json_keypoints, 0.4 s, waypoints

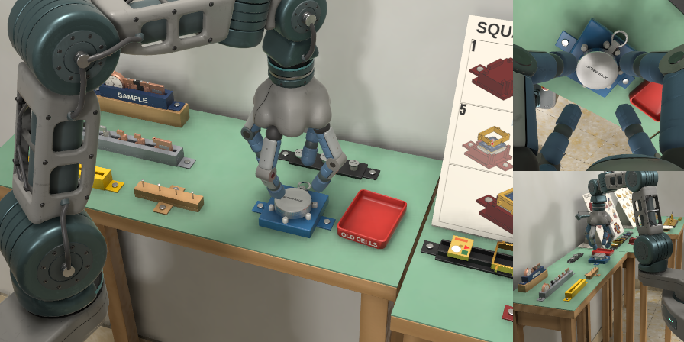R 364 -409 84, 0 0 -100, -58 -82 0, 63, tips 0 -41 157, 41 0 158, 0 41 158, -41 0 158. Camera -573 -354 847, 78 0 -63, -4 -100 -5
{"arm": {"points": [364.5, -409.6, 204.0, 388.3, -375.3, 84.1, 340.5, -443.1, 84.0], "thumb": [0.0, -41.1, 157.4], "index": [41.0, 0.0, 157.8], "middle": [0.0, 40.9, 157.6], "ring": [-40.8, 0.0, 157.6]}}

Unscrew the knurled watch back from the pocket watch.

{"arm": {"points": [366.6, -409.9, 189.4, 402.7, -388.5, 69.5, 330.6, -430.0, 69.3], "thumb": [0.0, -41.3, 157.8], "index": [40.8, 0.0, 157.9], "middle": [0.0, 41.1, 157.9], "ring": [-41.1, 0.0, 157.9]}}
